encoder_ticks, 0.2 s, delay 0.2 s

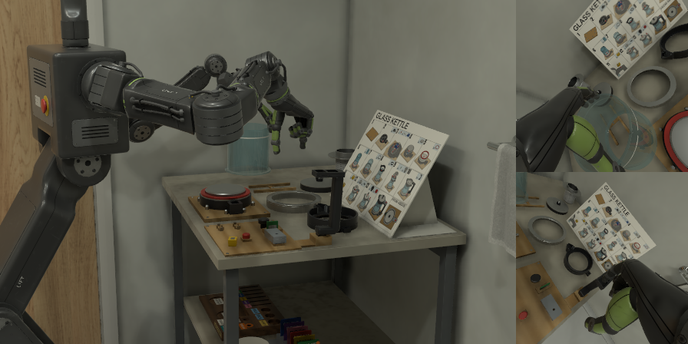R joints 71 74 -60 123 71 -72 36, 452 -284 251, 0 1 -100, 98 22 0, 47, tips 16 5 124, 15 90 125, 6 43 74, -10 41 66, -22 39 59. L joints 49 20 -19 88 35 -93 -1, 596 190 198, -1 2 -100, -92 39 2, 96, tips 16 23 117, 21 -114 119, 4 -115 120, -13 -112 119, -28 -108 99. Torso joints 455. Base. Camera -469 -1783 623, 47 85 -24, 87 -49 0
2851,2888,1371,3444,2853,1230,2460,47,16,5,124,15,90,125,6,43,74,-10,41,66,-22,39,59,2609,2272,1835,3054,2449,990,2034,96,16,23,117,21,-114,119,4,-115,120,-13,-112,119,-28,-108,99,455,0,0,2048

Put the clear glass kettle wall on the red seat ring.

2851,2888,1371,3444,2852,1230,2460,47,16,5,124,15,90,125,6,43,74,-10,41,66,-21,40,60,2548,2276,1830,3211,2561,916,1977,96,11,2,123,19,-98,124,5,-106,122,-11,-101,122,-28,-108,99,455,0,0,2048
